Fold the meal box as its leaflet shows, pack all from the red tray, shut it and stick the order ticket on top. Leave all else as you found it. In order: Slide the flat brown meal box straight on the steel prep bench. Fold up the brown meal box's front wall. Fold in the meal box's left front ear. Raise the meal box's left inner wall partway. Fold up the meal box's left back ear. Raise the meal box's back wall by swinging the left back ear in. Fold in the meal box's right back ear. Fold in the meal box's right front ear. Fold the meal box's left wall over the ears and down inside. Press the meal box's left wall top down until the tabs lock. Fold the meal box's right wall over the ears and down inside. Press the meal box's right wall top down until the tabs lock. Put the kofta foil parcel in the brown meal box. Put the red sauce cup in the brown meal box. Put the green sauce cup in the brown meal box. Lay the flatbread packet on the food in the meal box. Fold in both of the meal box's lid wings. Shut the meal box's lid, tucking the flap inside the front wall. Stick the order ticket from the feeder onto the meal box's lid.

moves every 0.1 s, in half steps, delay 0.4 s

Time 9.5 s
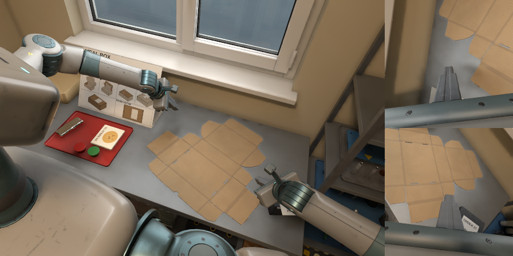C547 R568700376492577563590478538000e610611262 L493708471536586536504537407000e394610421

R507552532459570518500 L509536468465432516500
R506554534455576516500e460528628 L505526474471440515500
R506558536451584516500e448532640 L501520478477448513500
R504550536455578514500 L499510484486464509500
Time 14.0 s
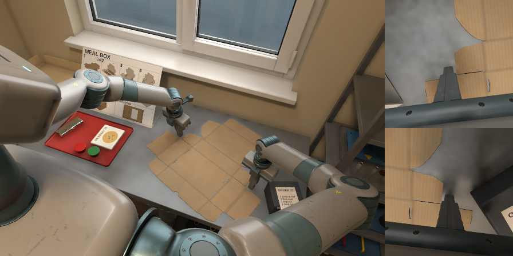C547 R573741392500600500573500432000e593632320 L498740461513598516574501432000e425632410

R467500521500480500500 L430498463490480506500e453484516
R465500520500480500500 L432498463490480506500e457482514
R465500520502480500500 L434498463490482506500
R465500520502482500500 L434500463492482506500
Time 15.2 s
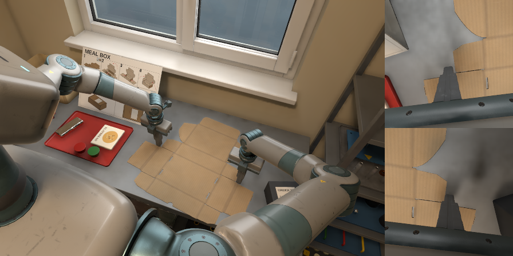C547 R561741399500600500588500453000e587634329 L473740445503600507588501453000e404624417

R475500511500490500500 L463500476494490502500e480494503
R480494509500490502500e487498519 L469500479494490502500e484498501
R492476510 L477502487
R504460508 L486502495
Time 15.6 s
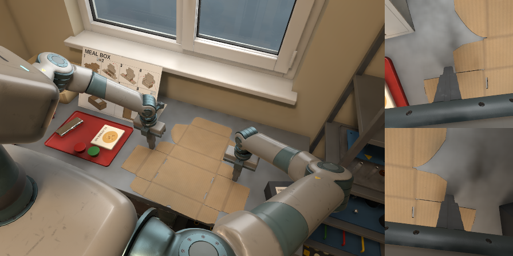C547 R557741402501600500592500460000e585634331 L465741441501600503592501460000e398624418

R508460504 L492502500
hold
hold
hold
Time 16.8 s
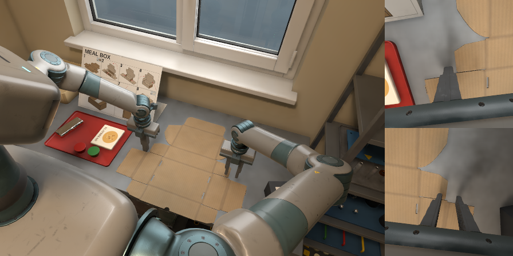C547 R551736404500600500594500465043e585631334 L459740438500600500594500466000e393623419

R375518478 L509492346541500484500
R413530486 L511492346543500482500
R452536492 L513492346543500480500
R478534495 L515490346543500480500e552622458
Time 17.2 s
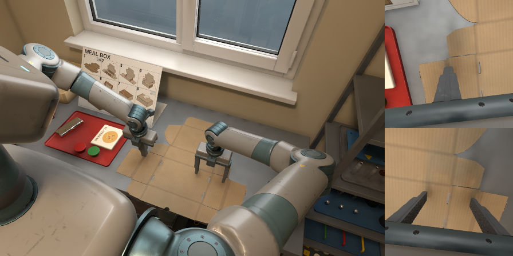C547 R527736401500600500594500465105e579634340 L459736425503599514594502465000e389618420

R492522498 L515490346543498480500e574634445
R496520496 L515492348545498482500e593644430
L516506361545500482500e588660406
L520520375545500482500e561674383
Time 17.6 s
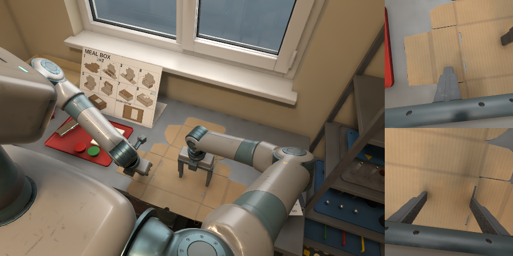C547 R514740399500600500594500465104e571638345 L460736400512592536594502465000e390628417

R496520496500500500500 L526544407543500484500e528668371
L531562439539498486500e501646376
L529556483528500489500e480598411
L523536515516500495500e466554450
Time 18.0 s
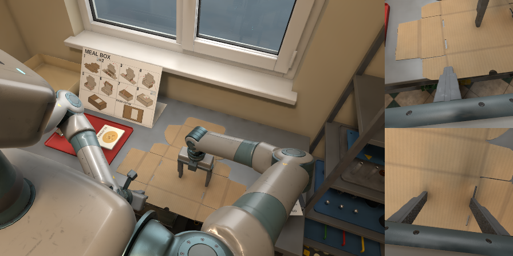C547 R513740399500600500594500465104e570639345 L463735377521580557594500465000e403651407

L515504527e457524482
R496520496 L507478522498500500500e454510496
L503460516492500502500e464496510
L503450514488502503500
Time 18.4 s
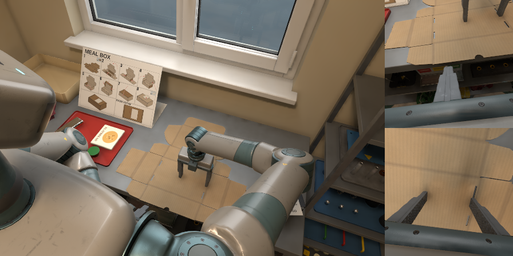C547 R513740399500600501594500465104e570639345 L467744368526566571594500466000e405674388

L507446522484500505500
L511444530482500507500
L516446541478500509500
L520450551476500509500e490438556
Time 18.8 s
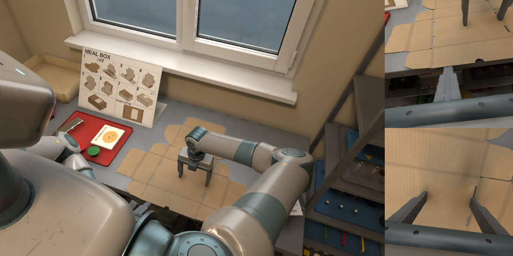C547 R513740399500600501594500465104e570639345 L469741371525567570594500466000e399678386

L523458561470500511500e487430562
L523468567465500512500e483424561
L525480571463500512500e482428555
L527494575466500510500e484436547
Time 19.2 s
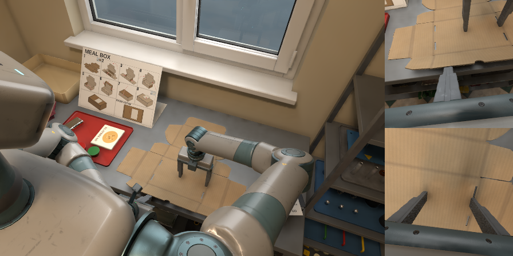C547 R513740399500600501594500465105e570639345 L470733375522575562594500466000e396673391

L527506573472500509500e488450536
L521514563478500507500e491462526
L495506532486500505500e481476515
L462492494492500502500e464486508
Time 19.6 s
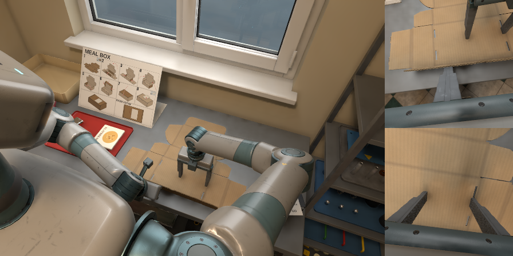C547 R513740399500600501594500465105e570639345 L474729385516587547594501466000e394662400

L421494473494500502500e432494501
L393506467492500502500e408496496
L409512474
L443510485
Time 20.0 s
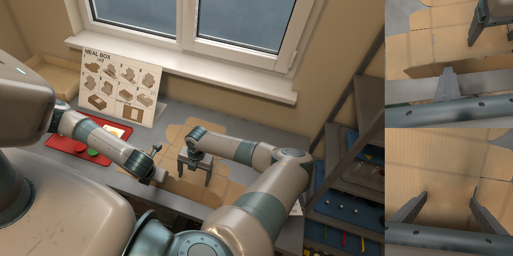C547 R513740399500600501594500465105e570639345 L476730392513592536594501465000e393656405

L476504493498500502500
hold
hold
hold
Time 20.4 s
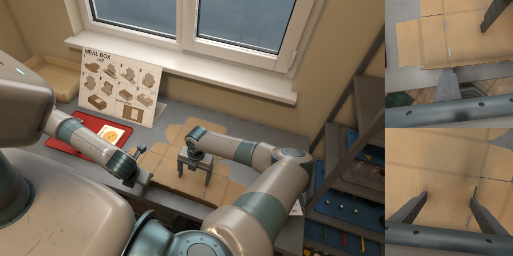C547 R513740399500600501594500465105e570639345 L462730388513593533594500465000e381655405

L465508522508502496500
L440512547514502495500
L451504564508502496500e432466505
L487488567498502500500
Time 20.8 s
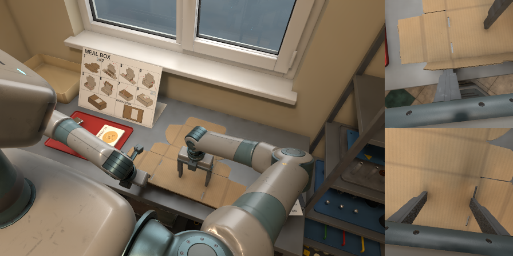C547 R513740399500600501594500465105e570639345 L460730387512594533594500465000e378655404

L529476559500500500500
L558472545510500496500
L573470517520500493500
L576474495528500489500e576530495
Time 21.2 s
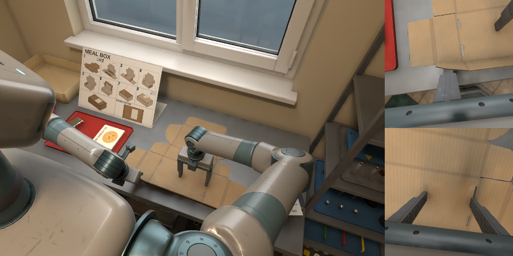C547 R513740399500600501594500465105e570639345 L454732394514592537593500464000e370653404

L573482473533500487500e583544486
L568492457531500487500
L558504445522500491500
L549514438
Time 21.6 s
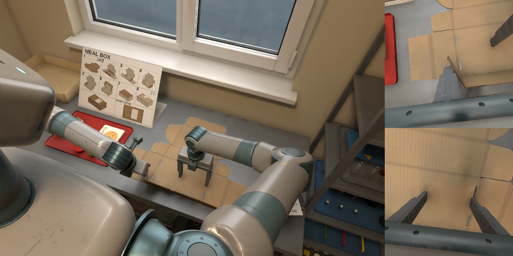C547 R513740399500600501594500465105e570639345 L462728400516590541593500464000e374650406

L535522441
L520526449e537534476
L510520464
L501504480
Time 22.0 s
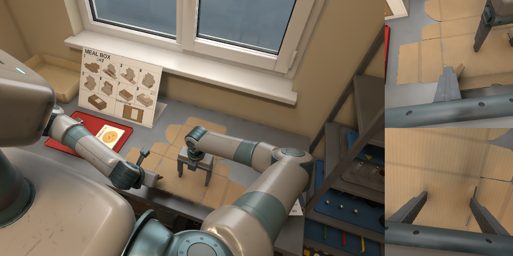C547 R513740399500600501594500465105e570639345 L472727394521582554593500464000e387658403

L488462491496500500500
L474426503492500504500e479460529
L460418534478500509500e454426550
L455434570461500516500
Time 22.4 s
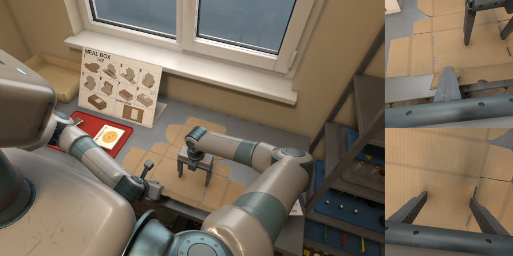C547 R513740399500600501594500465105e570639346 L476730387521581556593500464000e394664399

L449458604445500522500
L445476622437500523500
L431496617439498519500
L415514606449498516500
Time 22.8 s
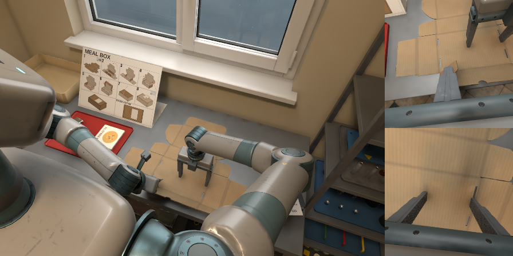C547 R513740399500600501594500465105e570639346 L472721389519585550593501464000e391660402

L398532592462498510500
L386544581470500509500e414470492
L381556573478500507500
L383560567484500505500
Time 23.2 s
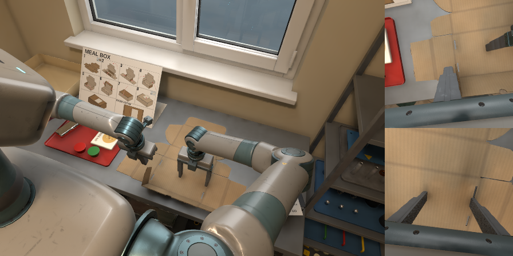C547 R513740399500600501594500465105e570639345 L462718407506598521593502464000e378643411

L398556552490500504500
L420548537
L449530520
hold
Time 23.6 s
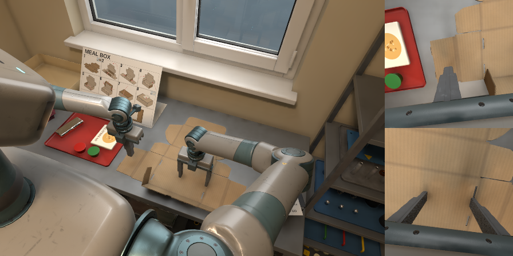C547 R513740399500600501594500465105e570639345 L445726420501600504593500464000e363637410

hold
hold
hold
hold
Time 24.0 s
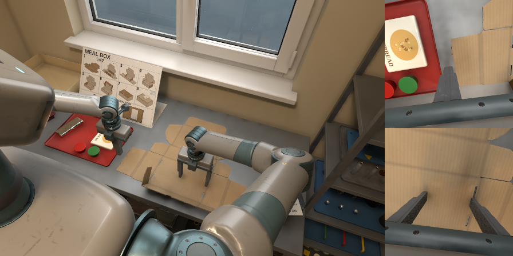C547 R513740399500600501594500465105e570639345 L432733426500600500593500464000e355638407

L504524498
L508544496
L508548494
L508536496
L510520494
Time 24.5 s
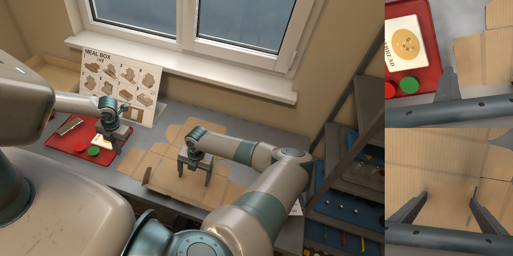C547 R513740399500600501594500465105e570639345 L432733426500600501593500464000e354638406

L514510493
hold
L508498496
L506492498
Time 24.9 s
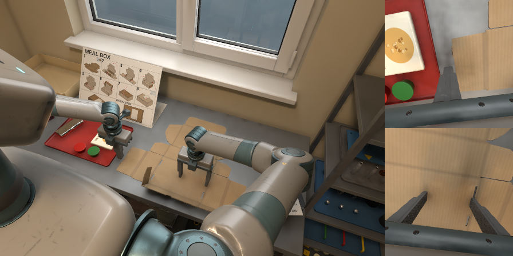C547 R513740399500600501594500465105e570639345 L433740425500600500593500464000e356641406

L506482498e506488508
L508472498
L510462496
L514452495
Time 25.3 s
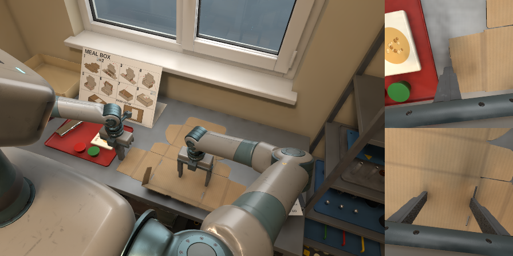C547 R513740399500600501594500465105e570639345 L434741425500600501593500464000e357642406

L522446491
L533442487
L543446484
L555452478
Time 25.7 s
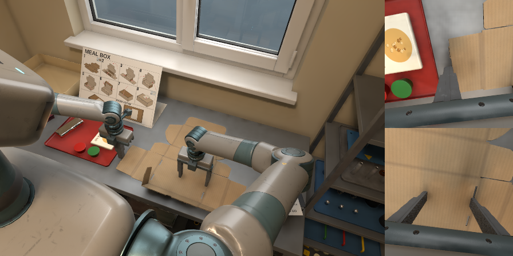C547 R513740399500600501594500465105e570639345 L434737425499600501593501464000e357640407

L559460479
L528474489
L488492505
L451522520e462496488
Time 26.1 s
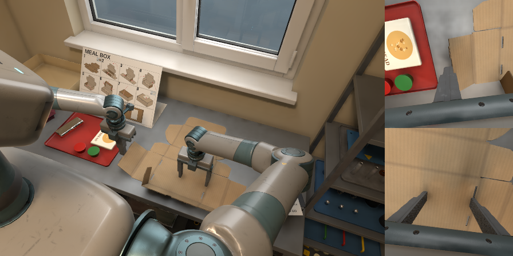C547 R513740399500600501594500465105e570639345 L438728423499600501593501464000e358637408

L435550525e457504482
L443572520
L468578511498500496500
L496556500491500480500
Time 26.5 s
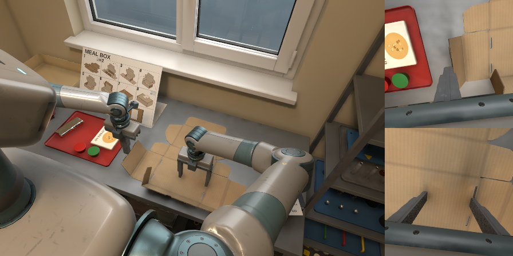C547 R513740399500600501594500465105e570639345 L442724422500600501593501464000e361636410

L520524491484500457500
L541490484479500441500
L555470478475498433500
L575474471477500433500
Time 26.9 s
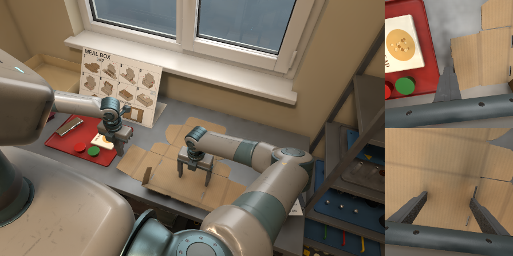C547 R513740399500600501594500465105e570639345 L434735425501600500593499464000e356638407

L590484466479500439500
L585480470486498457500
L567454479491498474500e502506498
L559438479495498486500e508490510
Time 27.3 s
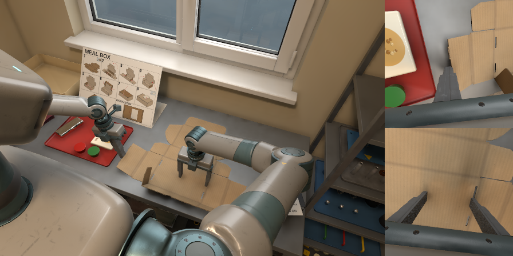C547 R513740399500600501594500465105e570639345 L437734423530595488588468466000e346640401

L565430475496500490500e519486519
L581436470500500498500
L594446464502500502500
L604462461
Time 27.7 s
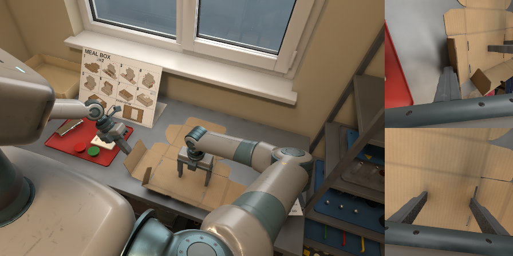C547 R513740399500600501594500465104e570639345 L450730419550584480579446470000e344645398

L610478459502500504500
L612502457504500510500
L600516462505500514500
L535506488507500516500e555496520
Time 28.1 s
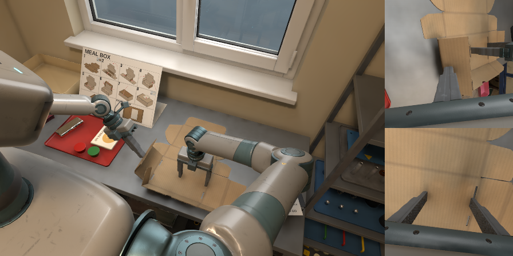C547 R513740399500600501594500465104e570639345 L462721414552583480578445470000e348643401

L459488520505500514500e489468512
L397486566507500518500e450450508
L369500602511500527500e452446508
L384526629516500541500
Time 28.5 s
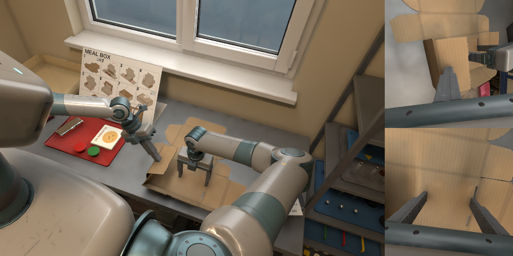C547 R513740399500600501594500465104e570639345 L479719408548586482580449469000e363645406

L418548645520500553500
L468572641523500561500
L504584626525500563500
L516566587520500549500
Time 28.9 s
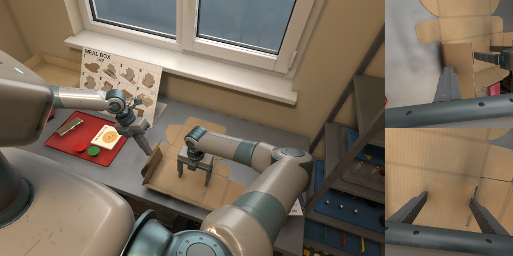C547 R513740399500600501594500465104e570639345 L465719418538591486585459467000e359639408

L514536549
hold
hold
hold
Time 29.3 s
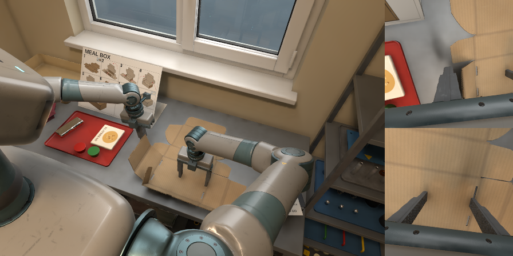C547 R513740399500600501594500465104e570639345 L460730439509600496593490464000e374637412

hold
hold
hold
L502524498
